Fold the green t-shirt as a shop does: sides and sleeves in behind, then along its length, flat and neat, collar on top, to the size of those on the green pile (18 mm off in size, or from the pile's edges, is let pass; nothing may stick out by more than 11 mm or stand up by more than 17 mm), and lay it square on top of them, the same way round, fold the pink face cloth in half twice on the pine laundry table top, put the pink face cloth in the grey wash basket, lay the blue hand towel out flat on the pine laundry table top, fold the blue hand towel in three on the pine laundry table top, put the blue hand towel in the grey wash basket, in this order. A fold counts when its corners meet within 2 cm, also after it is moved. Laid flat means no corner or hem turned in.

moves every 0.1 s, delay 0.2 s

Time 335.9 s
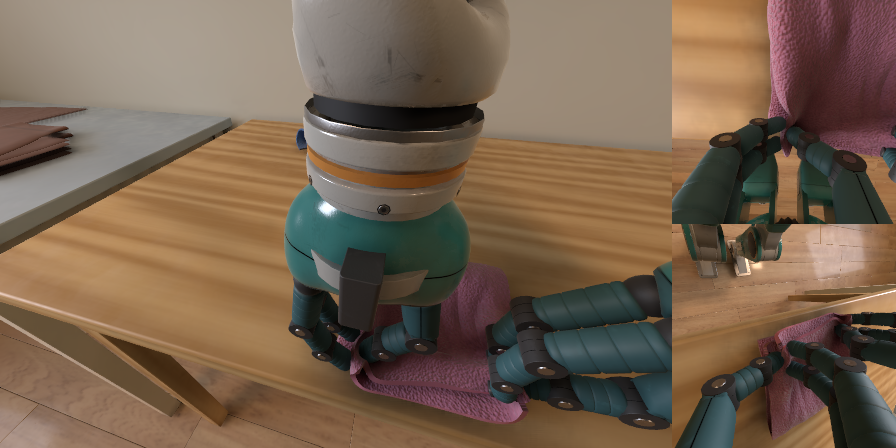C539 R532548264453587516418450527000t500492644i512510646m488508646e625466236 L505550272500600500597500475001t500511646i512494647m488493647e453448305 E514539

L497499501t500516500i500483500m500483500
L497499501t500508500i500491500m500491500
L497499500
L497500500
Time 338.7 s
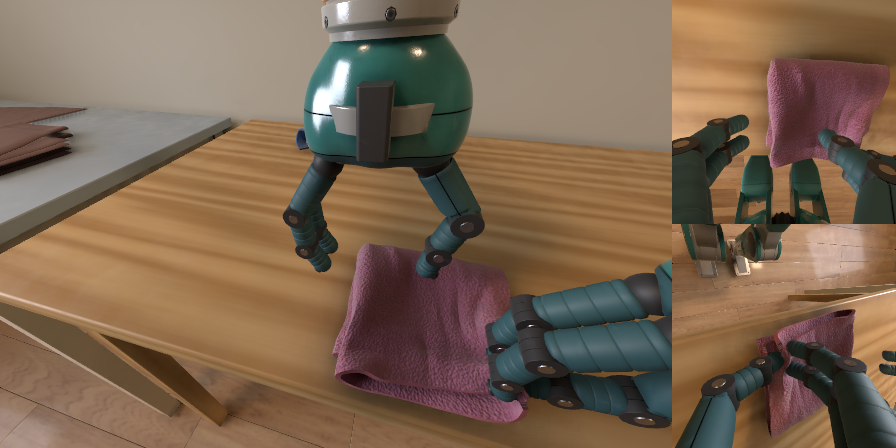C539 R532548264453587516418450527000t500492644i512510646m488508646e625465236 L511538287506600498597494476071t500544645i512457646m488456646e446441305 E514539

L531502515501500502500
L534505513501500503500
L530507510501500503500
L523510506501500502500
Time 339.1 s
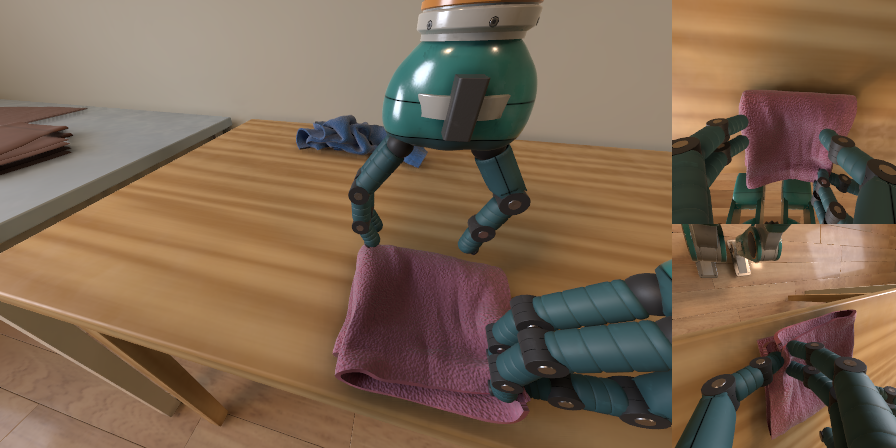C539 R532548264453587516418450527000t500492644i512510646m488508646e625465236 L525539294502600499597498476071t500545645i512456646m488456646e458446304 E514539

L512517503501500501500
L504523501
L500522501
L500518501
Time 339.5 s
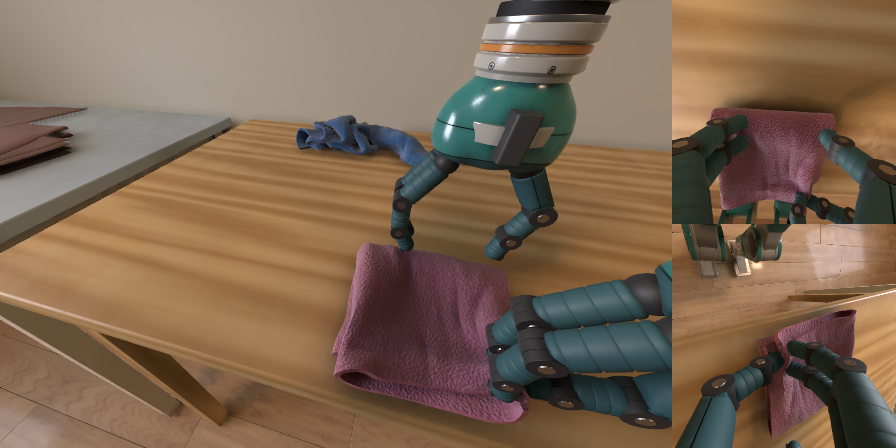C539 R532548264453587516418450527000t500492644i512510646m488508646e625465236 L531546296500600500597500476071t500545645i512456646m488456646e466452302 E514539

L500510500
hold
hold
hold
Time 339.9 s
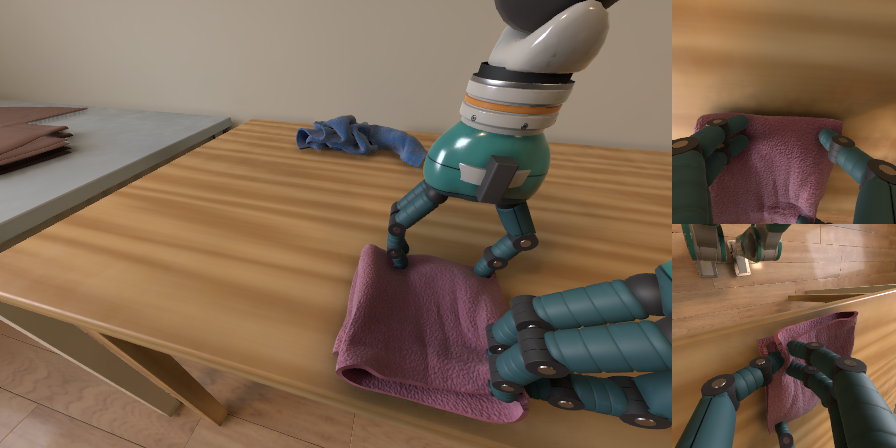C539 R532548264453587516418450527000t500492644i512510646m488508646e625465236 L531551296500600500597500476071t500545645i512456646m488456646e467455303 E514539

L500502500
Lt500501500
L500502500
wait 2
Lt500501501m500501501
hold
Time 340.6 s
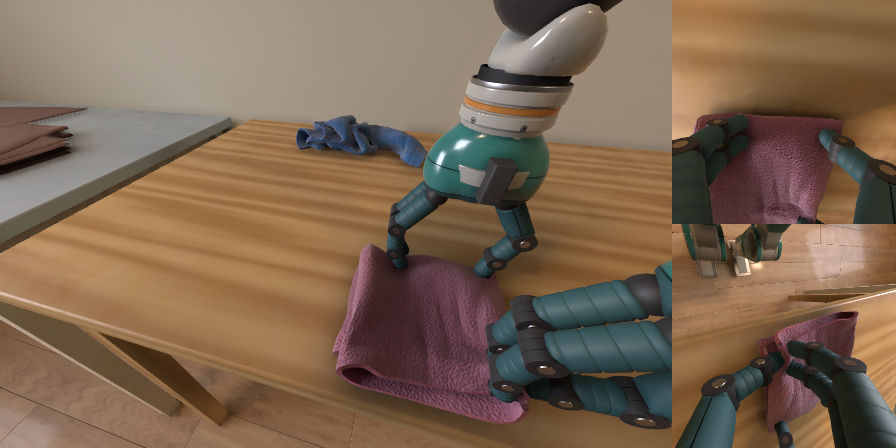C539 R532548264453587516418450527000t500492644i512510646m488508646e625465236 L531551296500600500597500476071t500545646i512456646m488456647e467455302 E514539

hold
L500502500t500501500
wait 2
Lm500501500
Li500499501
R500500500500500499500
R500499500498499495500t500501498i500498498m500500499
R500499500497499490500t500489500i500509500m500511500
R501500500496500487500t500480501i500517501m500519501
R501500500495500486500t500480501i500518501m500520501 Lm500501500
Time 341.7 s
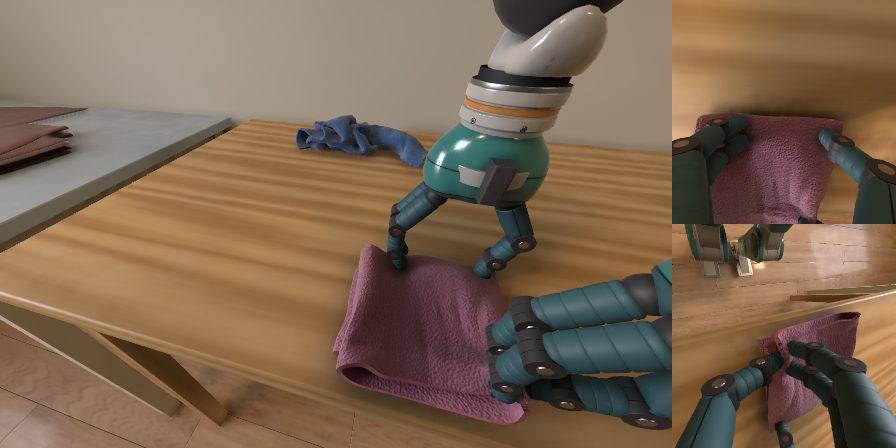C539 R532548264459590513414457528004t500489644i512512646m488509645e623464240 L531551296500600500597500476072t500545646i512456647m488456647e467455302 E514539

R501499500495499486500i500512501m500513501 Lt500502499i500500499
R501499500495499485500t500495500i500505500
R502499500496499485500 L500502500
R501499500496499486500
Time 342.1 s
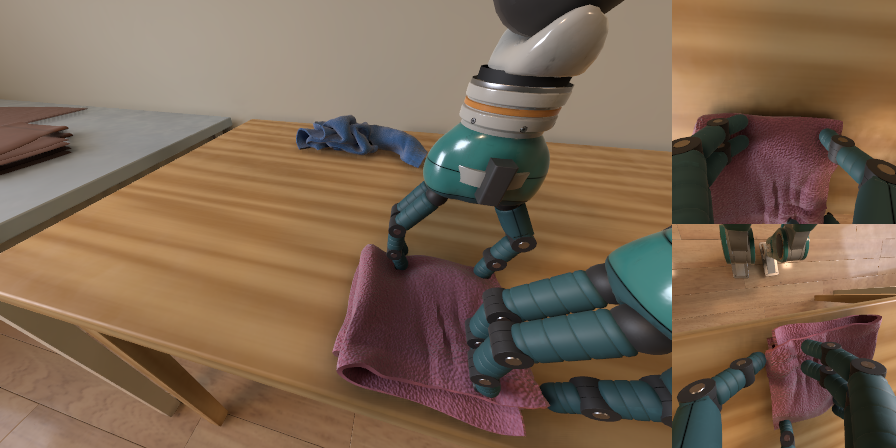C539 R533548263477597507407476529040t500471645i512528647m488527646e614461252 L531551296500600500597500476072t500545645i512456647m488456647e467455302 E514539

R501498500495500486500 Li500499500m500501500
R501498500495500486500
R501498500496499486500 Lt500500501
R501498500496499487500
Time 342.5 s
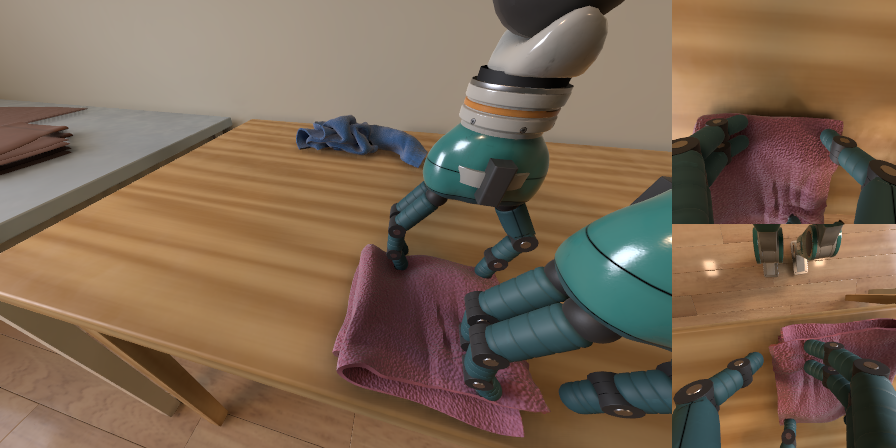C539 R534547263499600500404498529040t500470645i512528647m488528647e603459262 L531551296500600500597500476073t500546645i512456646m488456647e467455302 E514539

R501499500497500492500
R502499500
R503494501
R502488504
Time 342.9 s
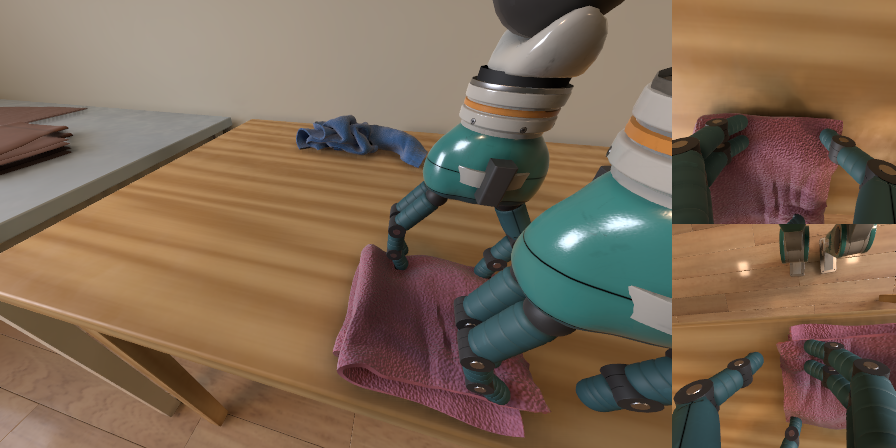C539 R535547263514599496405514528040t500470645i512528647m488528647e596458267 L531551296500600500597500476072t500545646i512456646m488456646e467456302 E514539

R501486505
R501487504e501487497
R500492502
hold
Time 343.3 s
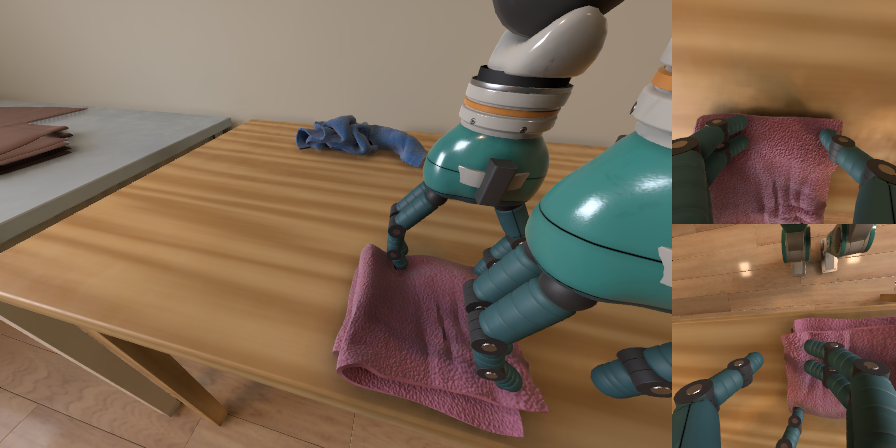C539 R536541265514599496405514528040t500470645i512528647m488528647e597453266 L531551296500600500597500476072t500545646i512456646m488456646e467456302 E514539

hold
hold
L500494500t500497500i500504500m500505500
L500486500t500489500i500512500m500512500
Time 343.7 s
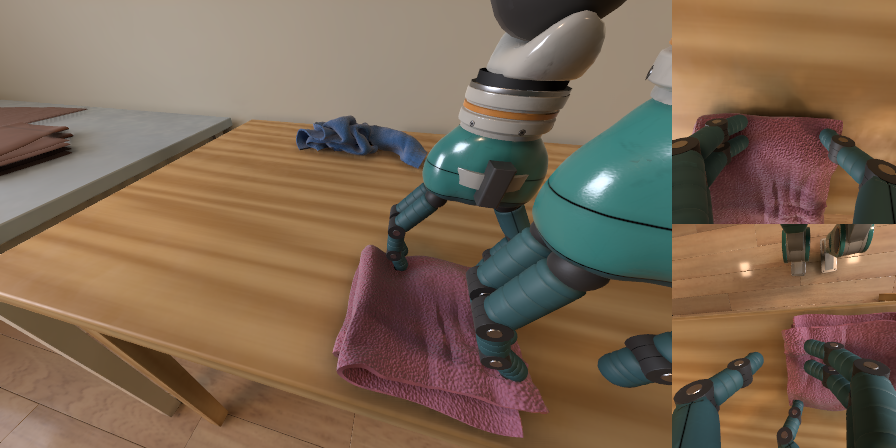C539 R536541265514599496405514528040t500470645i512528647m488528647e597453265 L531551296500600500597500476072t500545646i512456646m488456646e467456302 E514539

L499481499499500497500i500512500m500512500e491485501
L496479498498500494500t500488500i500512500m500512500
R500500500 L491481495498500493500t500488500i500512500m500512500
L488484493498500492500t500488500i500512500m500512500
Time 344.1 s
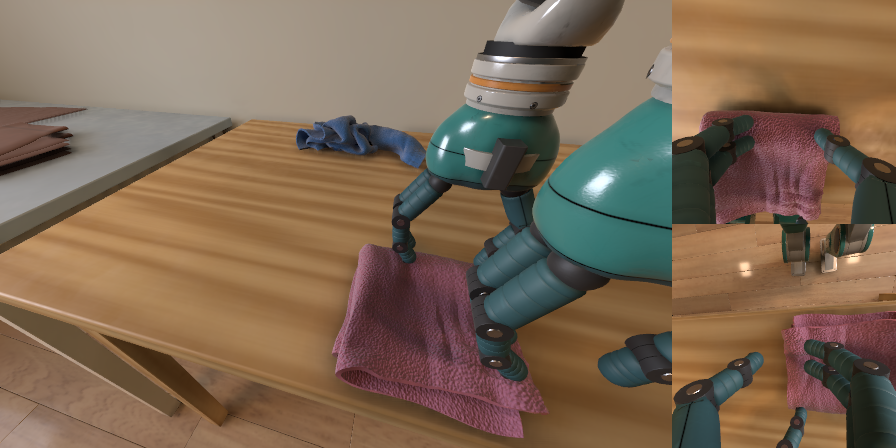C539 R536541265514599496405514528040t500470645i512528647m488528647e597452265 L531545296503600499597497476053t500536646i512465646m488466647e462450303 E514539

L484486490498500492500t500498499i500501500m500501500
L480489488498500493500t500493498i500505499m500505499
L481493488498500494500t500498500i500501500m500501500
L485497491498500495500t500494499i500505499m500505499
